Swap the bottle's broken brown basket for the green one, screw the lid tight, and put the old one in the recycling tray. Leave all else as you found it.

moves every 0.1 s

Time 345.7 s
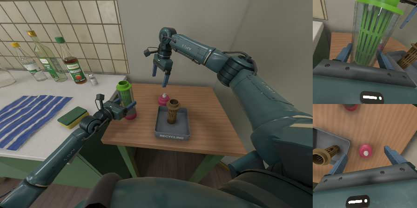C541 R503575382484599500450492586108e563537330 L463590361550512586586500449072e403597247 E478541

R519528511501482493500
R516530510502482493500
R514531509502481494500
R512532507501482494500
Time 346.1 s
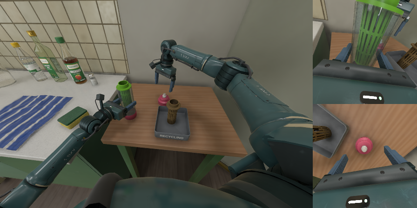C541 R509587386492600499431495572108e563541330 L463590361550512586586500449072e403597247 E478541

R508531504501483494500
R505527503502486495500
R503520501501490496500
R502511501501494498500
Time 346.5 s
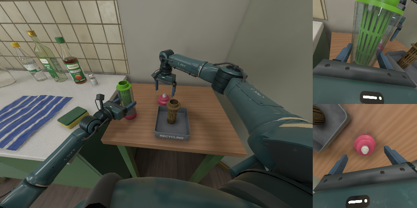C541 R511598387499600500417500556108e561545330 L463590361550512586586500449072e403597247 E478541

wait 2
R500500500
hold
R500503500
R500509499
